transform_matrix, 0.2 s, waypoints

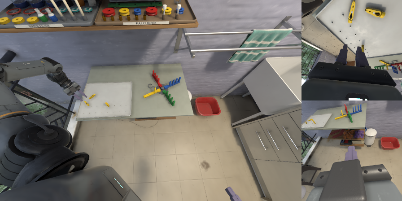R 309 -326 229, 49 76 -43, 84 -55 0, 0. L 166 670 133, 1 -47 -88, 100 4 0, 28. Base. Camera 209 40 804, 35 29 -89, 63 -77 0
right matrix: 0.237 0.837 0.492 0.309 0.360 -0.546 0.756 -0.326 0.902 -0.002 -0.431 0.229; gripper: 0.000
left matrix: -0.034 0.999 0.014 0.166 0.883 0.037 -0.468 0.670 -0.468 -0.003 -0.884 0.133; gripper: 0.028
base: 0.000 0.000 0.000

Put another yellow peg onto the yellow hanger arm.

right matrix: 0.236 0.837 0.493 0.309 0.360 -0.546 0.756 -0.327 0.903 -0.002 -0.431 0.229
left matrix: -0.034 0.999 0.016 0.166 0.883 0.037 -0.469 0.669 -0.469 -0.002 -0.883 0.132
base: -0.037 0.026 -0.039
